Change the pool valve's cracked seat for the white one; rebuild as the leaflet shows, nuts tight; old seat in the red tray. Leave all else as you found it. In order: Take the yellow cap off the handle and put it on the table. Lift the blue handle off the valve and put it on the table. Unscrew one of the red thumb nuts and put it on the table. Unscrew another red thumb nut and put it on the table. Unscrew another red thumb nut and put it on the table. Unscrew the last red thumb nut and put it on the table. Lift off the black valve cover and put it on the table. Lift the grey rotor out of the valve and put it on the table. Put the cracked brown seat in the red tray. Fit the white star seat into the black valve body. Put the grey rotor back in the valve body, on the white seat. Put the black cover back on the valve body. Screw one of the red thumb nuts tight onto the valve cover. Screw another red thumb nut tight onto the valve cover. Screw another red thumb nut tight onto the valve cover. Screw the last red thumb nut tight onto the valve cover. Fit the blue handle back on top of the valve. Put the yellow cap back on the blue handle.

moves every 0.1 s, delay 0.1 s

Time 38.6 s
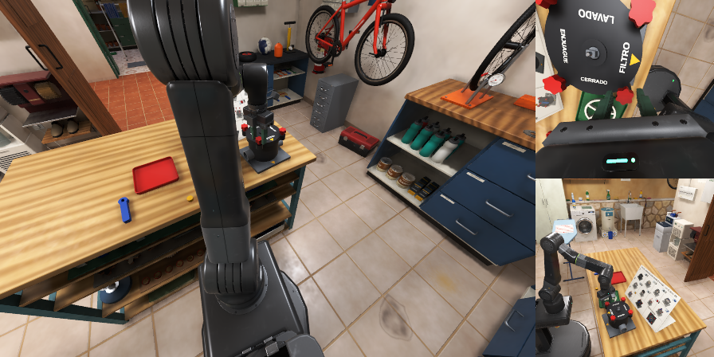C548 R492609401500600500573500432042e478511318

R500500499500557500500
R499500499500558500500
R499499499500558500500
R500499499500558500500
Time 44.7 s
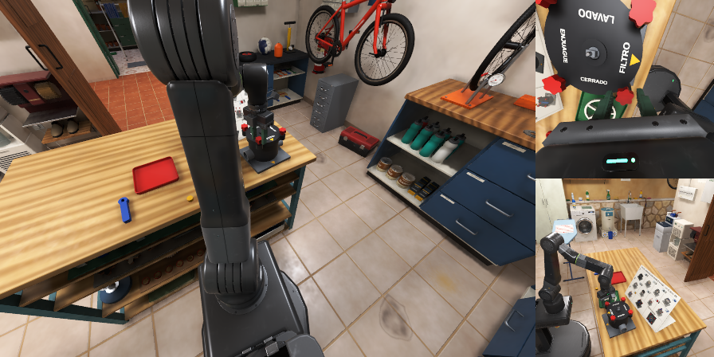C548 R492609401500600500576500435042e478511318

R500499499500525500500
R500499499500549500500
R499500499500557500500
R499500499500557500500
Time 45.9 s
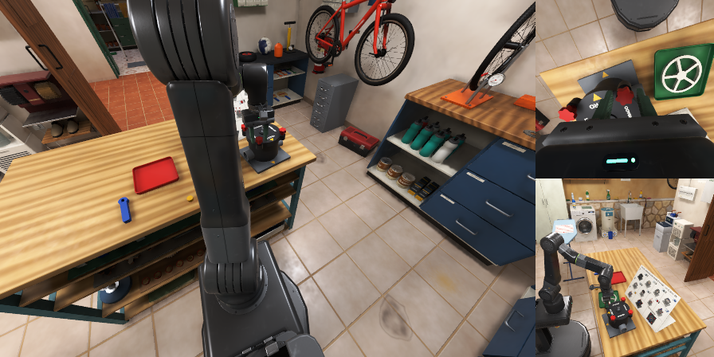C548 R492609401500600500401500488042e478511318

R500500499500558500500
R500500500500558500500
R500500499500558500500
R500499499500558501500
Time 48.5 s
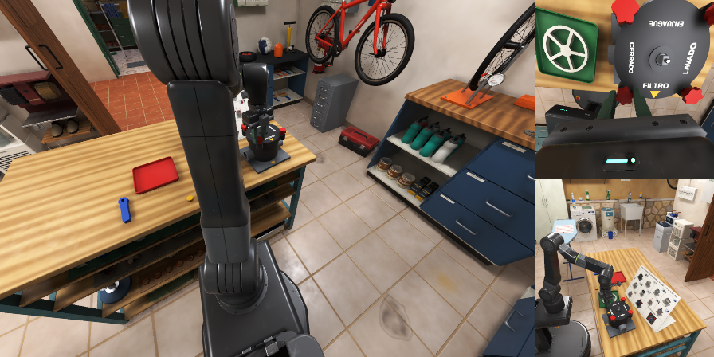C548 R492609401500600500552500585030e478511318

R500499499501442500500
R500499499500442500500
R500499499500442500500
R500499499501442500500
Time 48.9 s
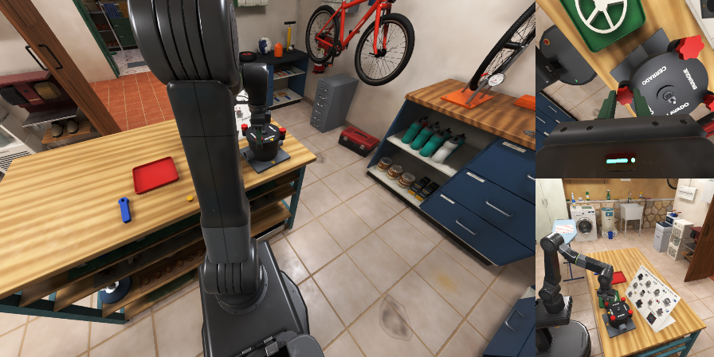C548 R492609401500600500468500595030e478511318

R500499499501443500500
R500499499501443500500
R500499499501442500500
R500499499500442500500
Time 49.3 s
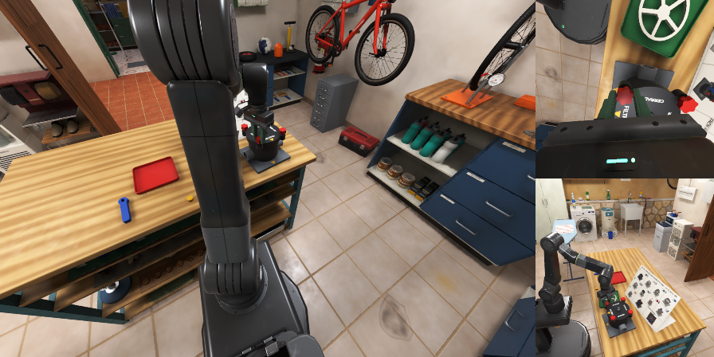C548 R492609401500600500412500547030e478511318

R500499499500442500500
R500499499501442500500
R500499499500442500500
R500499499500442500500
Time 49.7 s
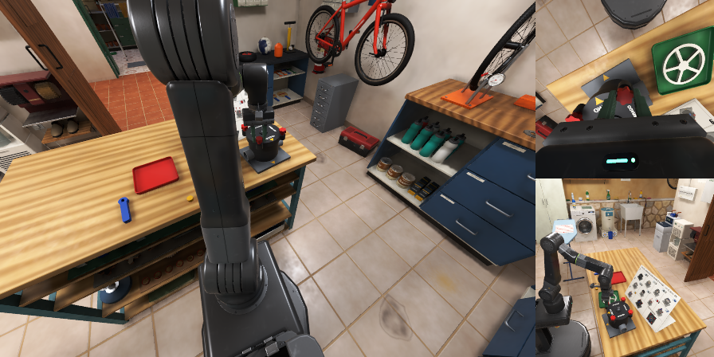C548 R492609401500600500412500452030e478511318

R500499499500442500500
R500499499500442500500
R500499499500442500500
R500499499500443500500
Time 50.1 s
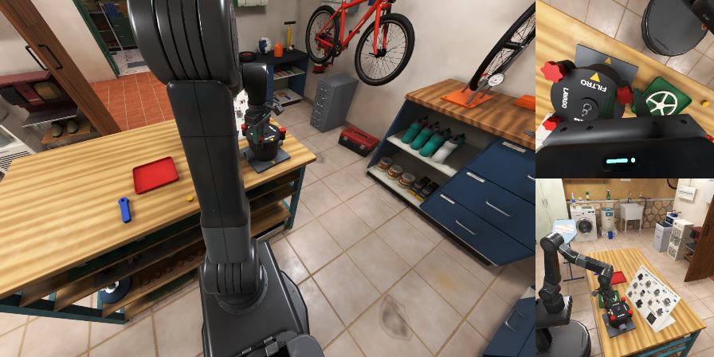C548 R492609401500600500470500405030e478511318

R500499499501443500500
R500499499501442500500
R500499499500442500500
R500499499500446500512
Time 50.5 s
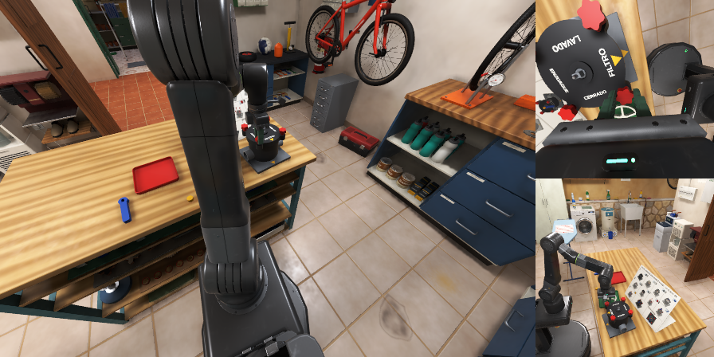C548 R492608401500600500553500415030e478511318

R500499499501466500500
hold
R500499499500498500500
hold
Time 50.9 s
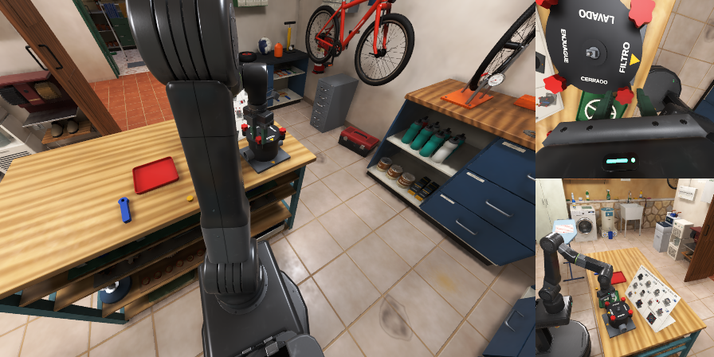C548 R492608401500600500576500435042e478511317

hold
R500500499500524500500
R500500499500548500500
R500500499500556500500
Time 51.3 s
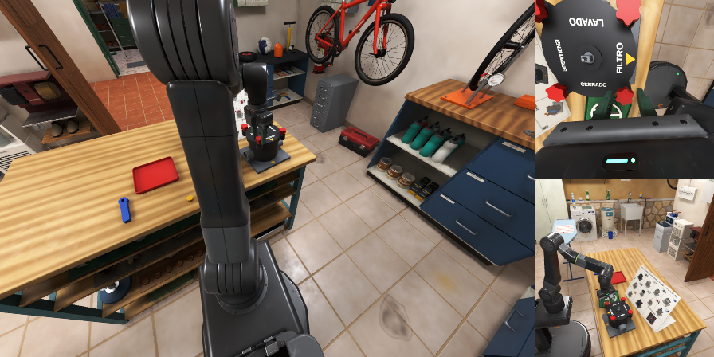C548 R492608401500600500549500413042e478511318

R499500499500557500500
R499499499500557500500
R500499499500557500500
R500499499500557500500
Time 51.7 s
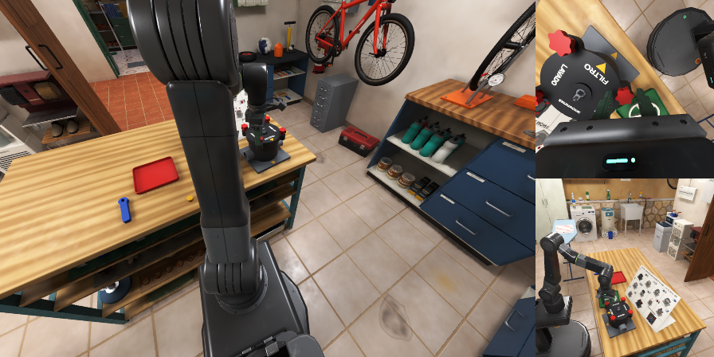C548 R492608401500600500456500410042e478511318

R500500499500556500500
R500500499500556500500
R500500499500557500500
R500499499500557500500
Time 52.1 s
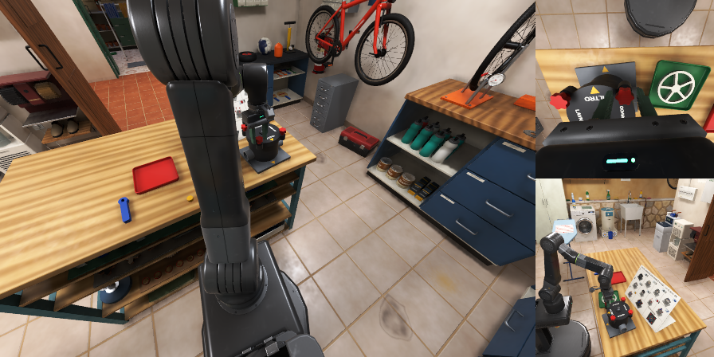C548 R492609401500600500407500464042e478511318

R499499499500557500500
R499499500500557500500
R500500500500556500500
R500500499500556501500
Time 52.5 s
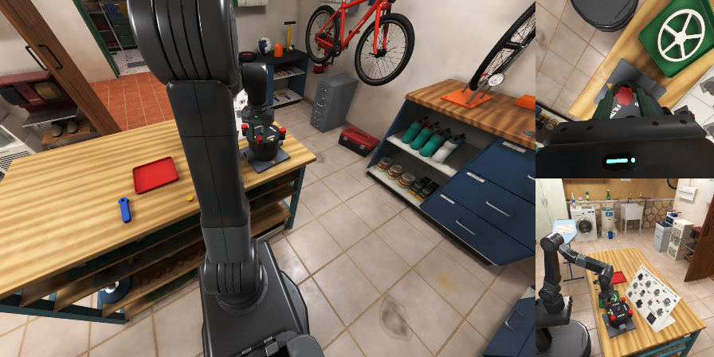C548 R492609401500600500411500546042e478511318

R500499499501557500500
R500499499500557500500
R499500499500557500500
R500500499500557500500
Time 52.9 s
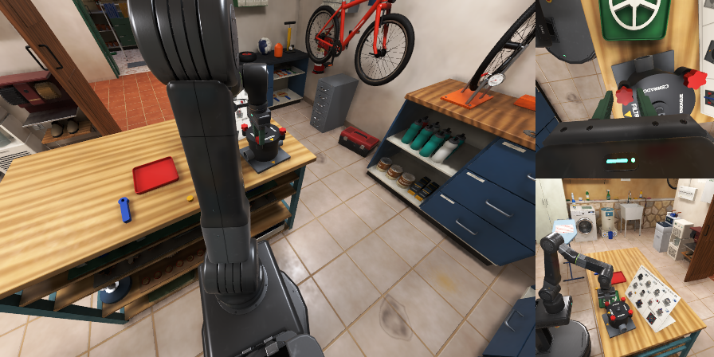C548 R492609401500600500478500597042e478511318

R500499499500556500500
R500499499500556500500
R500500499500553500460
R500500499501533500460
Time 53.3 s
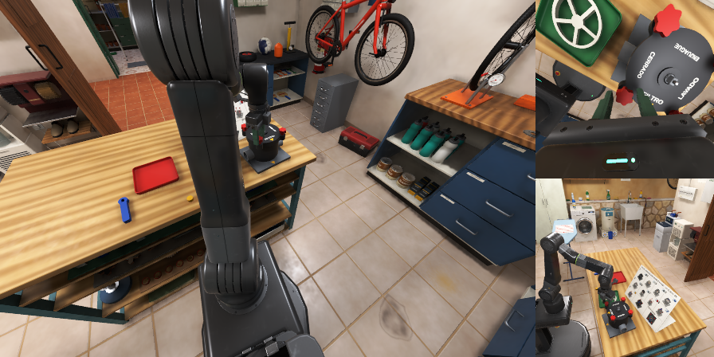C548 R492609401500600500557500582042e478511318

R500499499501512500460
hold
R500499499500500500469
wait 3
R500499499500476500500
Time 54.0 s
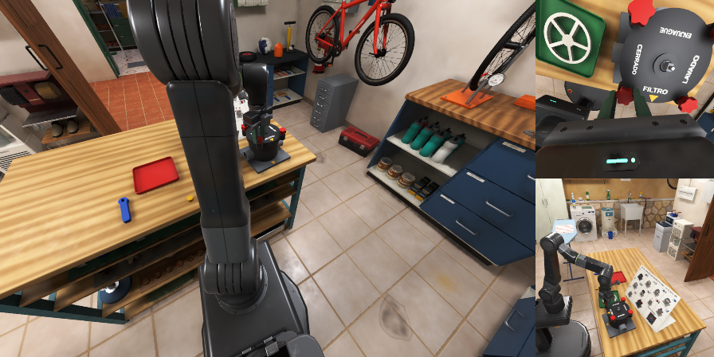C548 R492609401500600500565500576030e478511318

R500499499500453500500
R500499499500445500500
R500499499500445500500
R500499499500444500500
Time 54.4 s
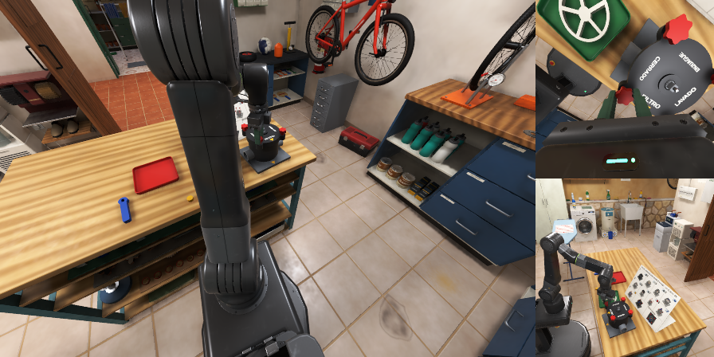C548 R492609401499600500505500600030e478511318

R500499499500444500500
R500499499500444500500
R500499499501444500500
R500499499501445500500
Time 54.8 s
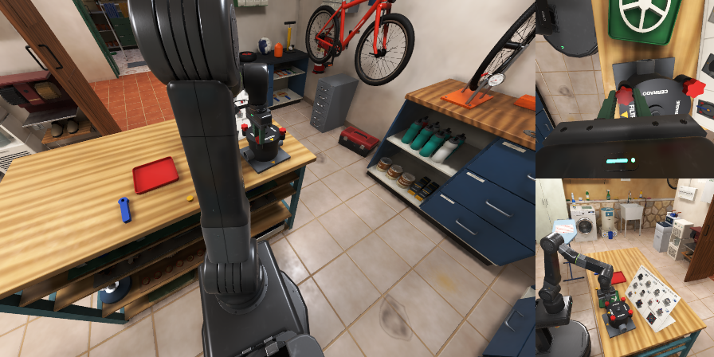C548 R492609401499600500429500570030e478511318

R500499499501445500500
R500499499501444500500
R500499499501444500500
R500499499501444500500
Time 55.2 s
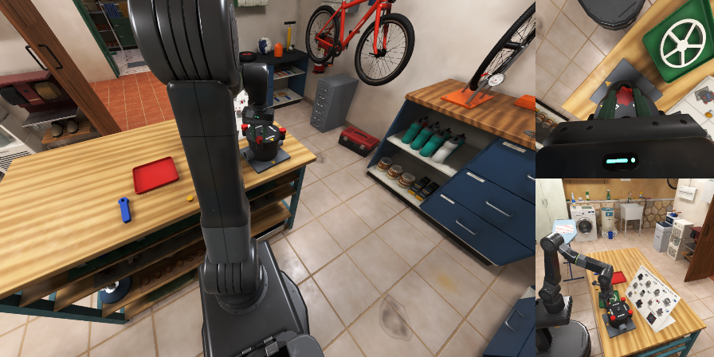C548 R492609401500600500400500494030e478511318

R500499499501444500500
R500499499500445500500
R500499499500445500500
R500499499501444500500
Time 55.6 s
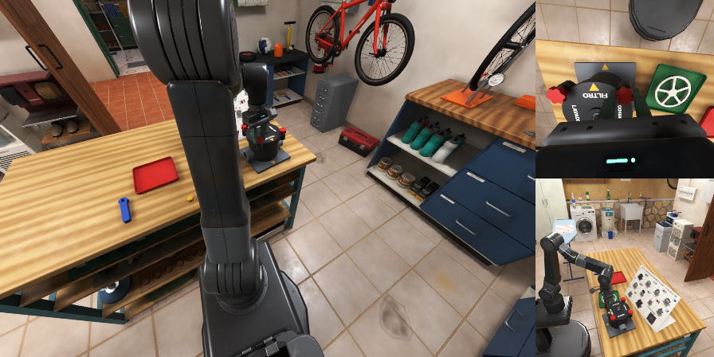C548 R492609401500600500438500422030e478511318

R500499499501444500500
R500498499501444500500
R500498499501444500500
R500497499501444500500
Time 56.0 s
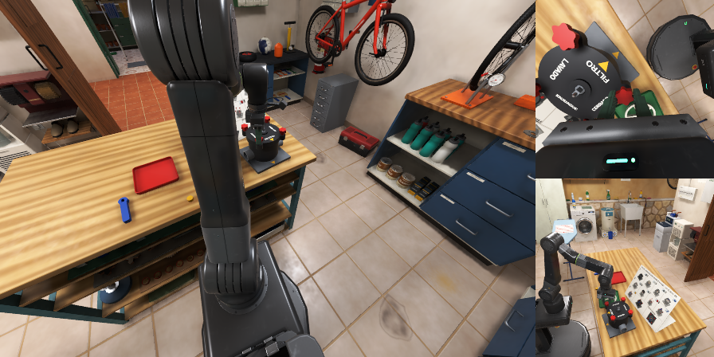C548 R492609401500600500527500404030e478511318

R500496499501448500500
R500497499501468500500
R500499499500489500500
hold
